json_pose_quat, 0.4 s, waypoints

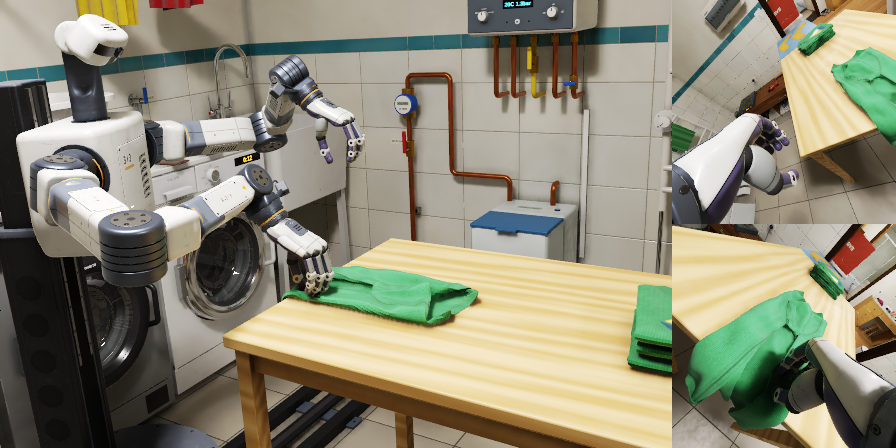R 517 -193 818, 0 0 -100, 96 -29 0, 18, tips 16 31 124, 21 64 125, 4 64 125, -13 59 122, -27 61 109. L 561 125 1003, 8 -3 -100, -94 33 -9, 38, tips 15 -20 124, 21 -73 125, 4 -74 125, -12 -74 122, -27 -76 109. Base. Camera 704 -1453 1314, -10 95 -28, 99 8 -7
{"right": {"position": [0.517, -0.193, 0.818], "rotation": [0.001, 0.804, 0.595, 0.000], "gripper": 0.018, "thumb": [0.016, 0.031, 0.124], "index": [0.021, 0.064, 0.125], "middle": [0.004, 0.064, 0.125], "ring": [-0.013, 0.059, 0.122], "little": [-0.027, 0.061, 0.109]}, "left": {"position": [0.561, 0.125, 1.003], "rotation": [0.024, -0.580, 0.814, -0.037], "gripper": 0.038, "thumb": [0.015, -0.020, 0.124], "index": [0.021, -0.073, 0.125], "middle": [0.004, -0.074, 0.125], "ring": [-0.012, -0.074, 0.122], "little": [-0.027, -0.076, 0.109]}, "base": [0.000, 0.000, 0.000]}

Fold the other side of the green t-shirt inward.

{"right": {"position": [0.517, -0.194, 0.822], "rotation": [0.000, 0.804, 0.595, -0.001], "gripper": 0.019, "thumb": [0.016, 0.030, 0.124]}, "left": {"position": [0.562, 0.125, 1.003], "rotation": [0.025, -0.579, 0.814, -0.037], "middle": [0.004, -0.073, 0.125], "little": [-0.028, -0.076, 0.109]}}
